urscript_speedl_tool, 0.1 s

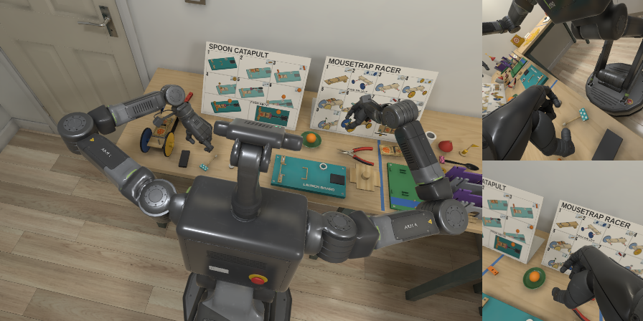R 396 815 717, -40 91 8, 20 0 98, 19, tips 15 23 124, 15 71 126, 6 43 74, -10 41 66, -22 40 59. L -133 922 675, -1 100 0, -84 -1 54, 27, tips 16 -18 106, 16 -77 107, 6 -44 74, -10 -40 66, -22 -39 59. Base. Camera 1023, 2 83 56, 100 -2 0

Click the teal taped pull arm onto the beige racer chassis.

speedl(in_tool([0.000, 0.000, 0.000, 0.00, 0.00, 0.00]), a=5) # right
rq_move(205) # right
set_thumb([0.000, 0.000, 0.000]) # right
set_index([0.000, 0.000, 0.000]) # right
set_middle([0.000, 0.000, 0.000]) # right
set_ring([0.000, 0.000, 0.000]) # right
set_little([0.000, 0.000, 0.000]) # right
speedl(in_tool([-0.007, -0.056, 0.100, 0.08, -0.03, 0.22]), a=5) # left
rq_move(182) # left
set_thumb([0.000, 0.000, 0.000]) # left
set_index([0.000, 0.000, 0.000]) # left
set_middle([0.000, 0.000, 0.000]) # left
set_ring([0.000, 0.000, 0.000]) # left
set_little([0.000, 0.000, 0.000]) # left
set_base([0.000, 0.000, 0.00])
